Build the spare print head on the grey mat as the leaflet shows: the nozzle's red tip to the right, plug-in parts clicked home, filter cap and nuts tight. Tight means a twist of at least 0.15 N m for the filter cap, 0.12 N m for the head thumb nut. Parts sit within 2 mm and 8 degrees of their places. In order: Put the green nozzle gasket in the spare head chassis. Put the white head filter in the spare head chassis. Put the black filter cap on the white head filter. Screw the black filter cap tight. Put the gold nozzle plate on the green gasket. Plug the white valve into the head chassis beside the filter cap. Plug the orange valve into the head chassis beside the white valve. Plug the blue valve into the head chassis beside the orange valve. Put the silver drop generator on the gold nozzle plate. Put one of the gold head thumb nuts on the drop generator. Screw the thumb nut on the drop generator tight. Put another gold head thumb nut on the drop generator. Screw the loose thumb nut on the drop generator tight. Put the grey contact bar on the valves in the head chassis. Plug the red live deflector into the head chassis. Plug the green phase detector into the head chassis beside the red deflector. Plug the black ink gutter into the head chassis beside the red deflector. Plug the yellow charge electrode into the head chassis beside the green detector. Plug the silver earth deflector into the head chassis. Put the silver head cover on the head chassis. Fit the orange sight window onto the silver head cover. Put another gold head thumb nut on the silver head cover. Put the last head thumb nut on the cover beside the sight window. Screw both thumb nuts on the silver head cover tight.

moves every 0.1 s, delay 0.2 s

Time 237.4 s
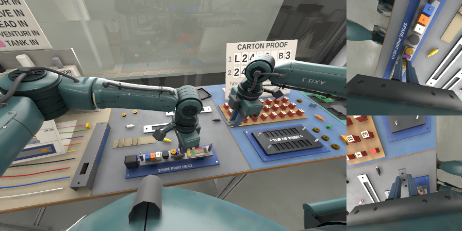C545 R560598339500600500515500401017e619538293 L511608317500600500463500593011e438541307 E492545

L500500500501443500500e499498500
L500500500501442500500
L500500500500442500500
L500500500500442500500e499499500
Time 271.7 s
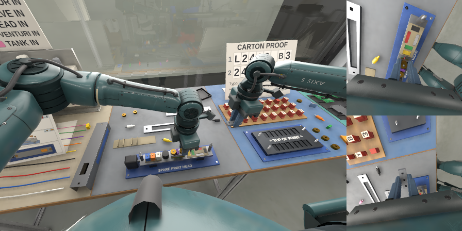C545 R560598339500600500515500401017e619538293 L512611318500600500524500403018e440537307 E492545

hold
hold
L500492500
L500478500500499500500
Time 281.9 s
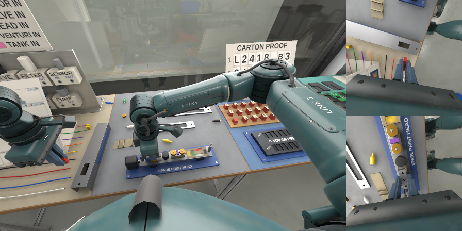C545 R485612313500600501515501401017e558544323 L419598301499600500515500401007e369537246 E492545

R500500500
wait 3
R500500500500500500510
R500500500500500500508
hold
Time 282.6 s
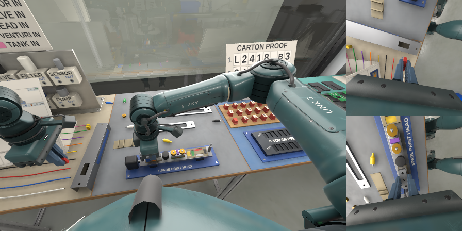C545 R485612313500600501515501401023e558544323 L419598301500600500515500401007e369537246 E492545

hold
R500495500
R500483500
R503472501
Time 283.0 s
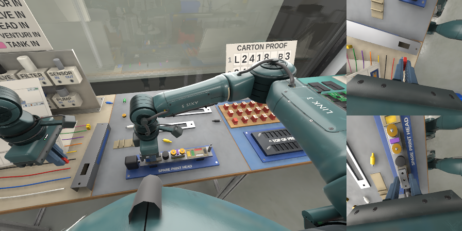C545 R485611313500600501515501401025e558544323 L419598301500600500515500401007e369537246 E492545

R512466501
R523465503499500500503 L506500501
R534469504 L520499504
R542475505500500499500 L536499508
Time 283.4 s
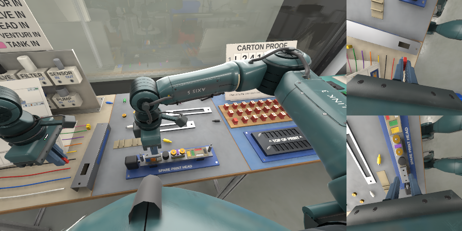C545 R490597314500600500515500401028e564536323 L420598301500600500515500401007e369537247 E492545

R546477506500500499500 L551499511
R546476505 L560499513e527493559
R545476505 L562499513e535492559
R545477505500500499504 L563499513e541495556
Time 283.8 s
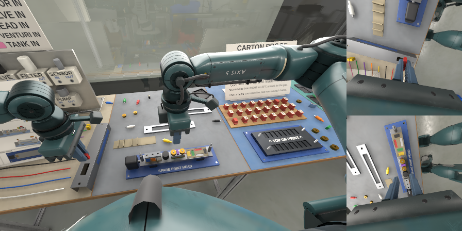C545 R509586316500600501515501401028e584531318 L441598305499600500515500401007e377535268 E492545

R545477505 L563499513e546497551
R545476506 L564499513e550498546
R545477506 L564499513e554499540
R545476506500500500504 L563499514e558499534
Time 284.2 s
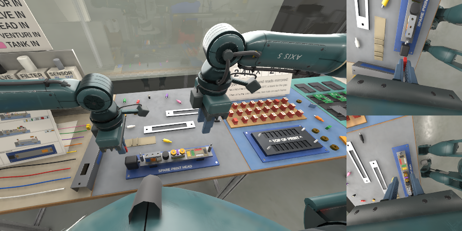C545 R530575318500600501516501401032e603528307 L470597311499600499515500401007e398534291 E492545

R545476505 L563499514e560501528
R544477505 L563499513501499499500e559501521
R542478505 L564499514e562503516
R536481504 L560500514e560503510
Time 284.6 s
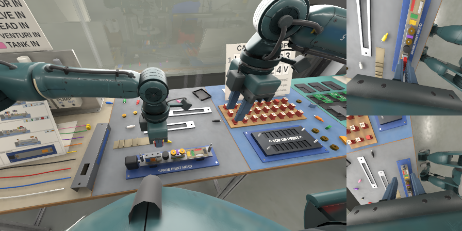C545 R550564320500600501516501401036e617528294 L498597317500600499515499401007e425533304 E492545

R527486503 L554502512e552503504
R517491502 L543506510
R508495501 L529514507
L515521505
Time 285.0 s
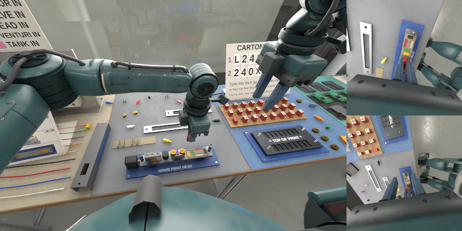C545 R562557322500600501516501401036e623529286 L524598322500600499516499401007e449535307 E492545

L506526503
L501526502
L499522501
L499516500
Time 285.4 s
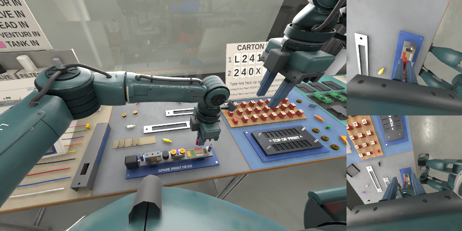C545 R563557322500600501516501401036e623529286 L527609323500600500516500401007e454542306 E492545

L500509500
L500504500
hold
hold
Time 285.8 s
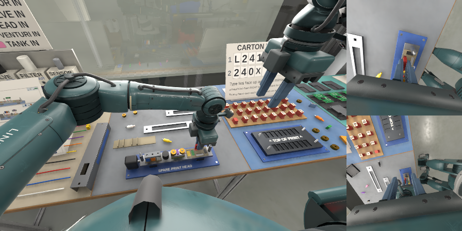C545 R563557322500600501516501401036e623529286 L527613323500600500516500401007e455544306 E492545

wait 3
L500501500
L500503500
L500503500
L500503500
L500503500
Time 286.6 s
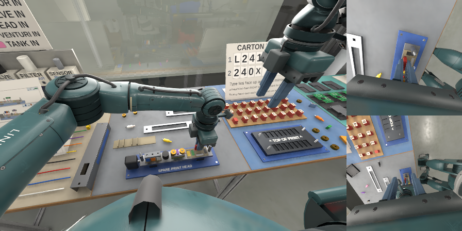C545 R563557322500600501516501401036e623529286 L527614323500600500516500401007e455545306 E492545

L500503500
L500504500
L500505500
L500508500
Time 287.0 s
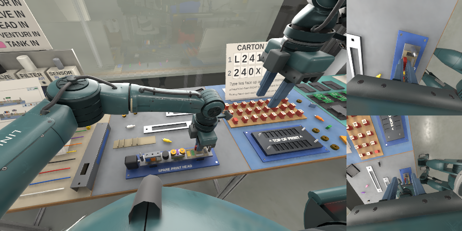C545 R563557322500600501516501401036e623529286 L527615323500600500516500401007e455546306 E492545

L500511500e501503499
L500513500e501504499
L500515500e500506499
hold
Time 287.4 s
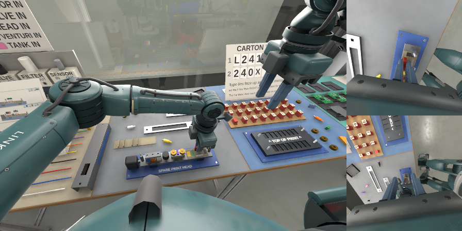C545 R563558322500600501516501401036e623529287 L527617323500600500516500401007e456547307 E492545

L499514500
L499511500
L499506500
R500500502 L499503500
L500500500
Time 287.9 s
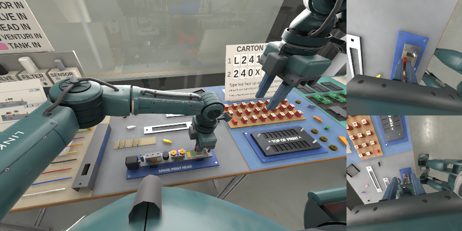C545 R563559322500600501516501401036e623529286 L527617323500600500516500401007e455546307 E492545

L500499500
hold
hold
L499499500500500500510
L499499500500500500507
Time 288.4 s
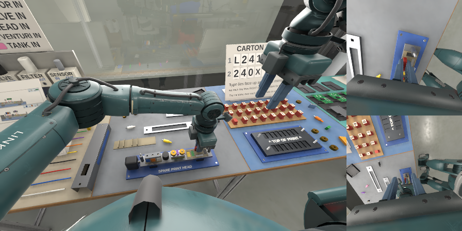C545 R563558322500600501516501401036e623529286 L527617323500600500516500401007e455546306 E492545

hold
hold
L500493500
L500480501
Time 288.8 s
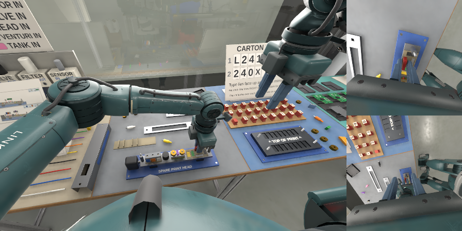C545 R563558322500600501516501401036e623529286 L526616323500600500516500401014e455546306 E492545

L498469501500496500500
L494462501500489500500e493478501
L482470503500483500508e481479501
L464486505499481500500
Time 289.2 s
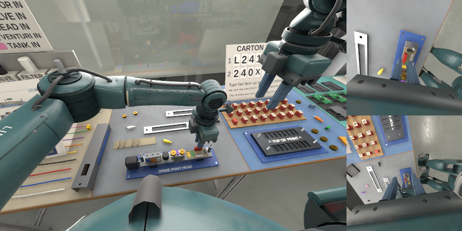C545 R563558322500600501516501401036e623529286 L525604323500600500523500403014e452539307 E492545

L452498507499481500514
L449501508500481500500
L452502507500482501506
L457502506499484501500e462498492
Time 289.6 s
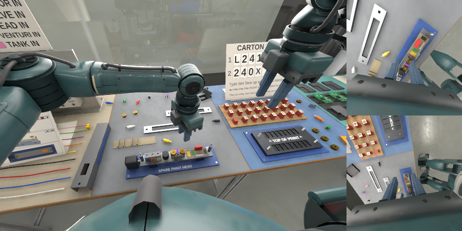C545 R563557322500600501516501401036e623529286 L504599326501600500554500416032e434536306 E492545

L464501505499487500500e470495492
L474501504500490500500e480497494
L484501503500494501500
L493501501
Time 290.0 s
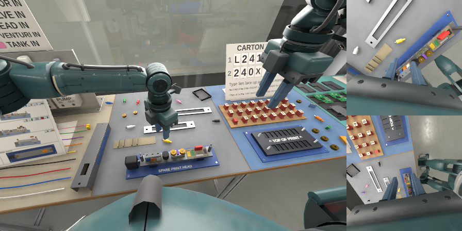C545 R563558322500600501516501401036e623529286 L490600328501600500568499426034e420535303 E492545

L499500500500500500503
L500500500500500500500
hold
hold
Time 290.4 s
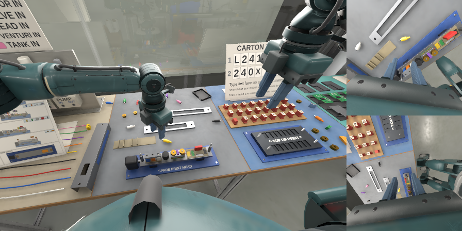C545 R563558322500600501516501401036e623529286 L488600329500600500569499428037e419535302 E492545

hold
B502498496
B507493485
B515486469
B522480454
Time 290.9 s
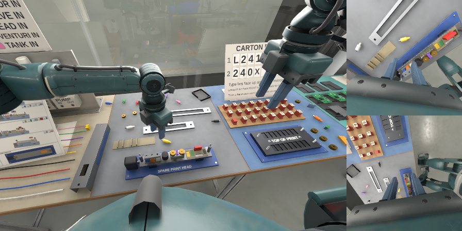C545 R563558322500600501516501401036e622529287 L489600329500600500569499428037e418535301 E492545

B527474443
B530471436
B531469433
B530470435
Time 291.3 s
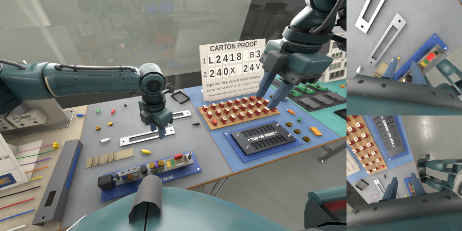C545 R563558322500600501516501401036e623529286 L489600329500600500569499428037e419535302 E492545

B527473442
B523478452
B516485464
B509492480
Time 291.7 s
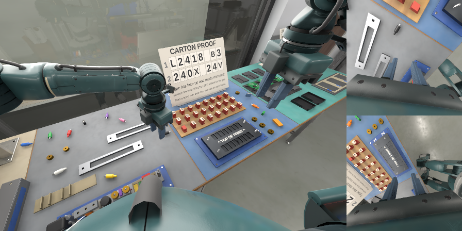C545 R562558322500600501516501401036e621529286 L488600328500600499569499428037e417535300 E492545

L499499499
hold
hold
hold
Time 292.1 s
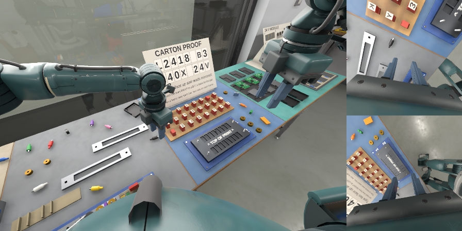C545 R563558322500600501516501401036e623529286 L489600329500600499569499428037e419535303 E492545

hold
hold
hold
L484502503
L466503507
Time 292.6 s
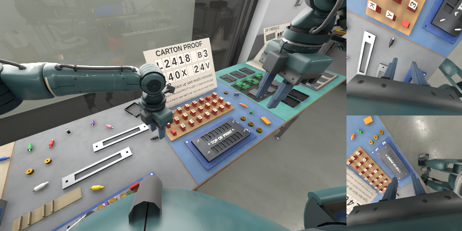C545 R563558322500600501516501401036e623529286 L489600329500600500569499428037e419535302 E492545

L451505511
L441506513
L436506513500499500500e461502476
L435506514e465500475
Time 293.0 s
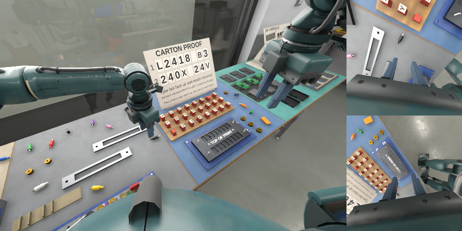C545 R563558322500600501516501401036e623529286 L472602332500600500569500428037e404537295 E492545

L437506514e470503476
L436507514e474504476
L435507514500499500500e478502478
L436505514
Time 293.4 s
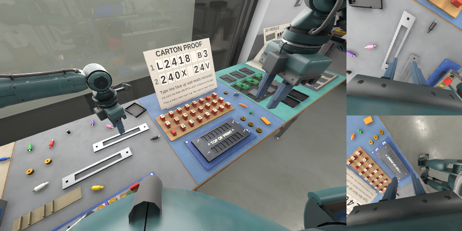C545 R563558322500600501516501401036e623530286 L443605339501600500570499428037e390538284 E492545

L436505514
L435508514500499501500
L436506515
L437506514e497503498
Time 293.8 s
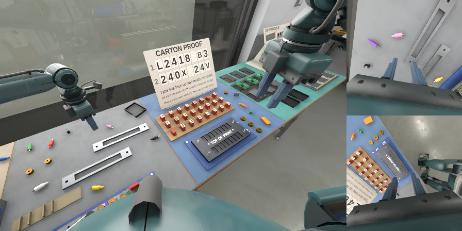C545 R563558322500600501516501401036e623529286 L414607345501600500570499429037e383540277 E492545

L442506513e502502502
L451508512
L470514507
L488517504
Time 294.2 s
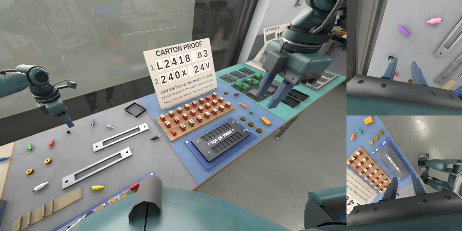C545 R563558322500600501516501401036e623529286 L384611351500600500571500429037e384542278 E492545

L498512502
L500506501
hold
hold
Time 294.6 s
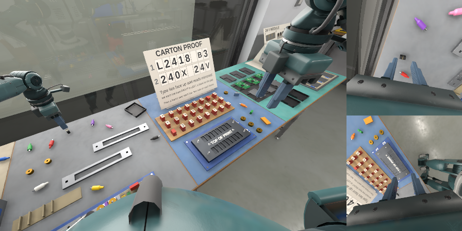C545 R563558322500600501516501401036e623529286 L381616352500600500571500429037e385545279 E492545

hold
hold
hold
L499512501
L498524503500500499500
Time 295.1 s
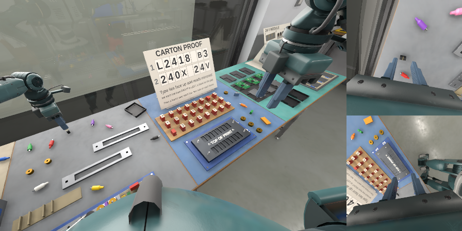C545 R563558322500600501516501401036e623529286 L381616352500600500571500429037e385545279 E492545

L499525502
L500518501
L500510500
hold
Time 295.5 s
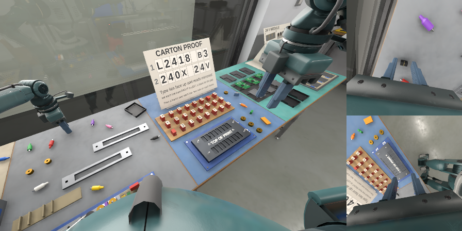C545 R563558322500600501516501401036e623529286 L380626353501600500571499429037e388550281 E492545

hold
L500500500500500500463
hold
hold
hold
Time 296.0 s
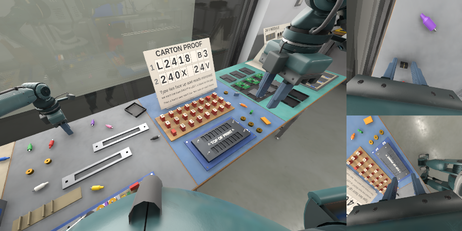C545 R563558322500600501516501401036e623529286 L380627353501600500571500429032e388551281 E492545

hold
hold
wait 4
L500488500
L500475500
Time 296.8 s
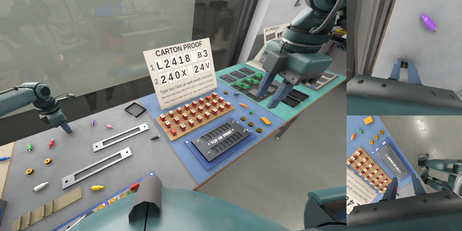C545 R563558322500600501516501401036e623529286 L380627353501600500571500429019e388551281 E492545

L500464500e494480496
L500458500
L500459500
L500464500
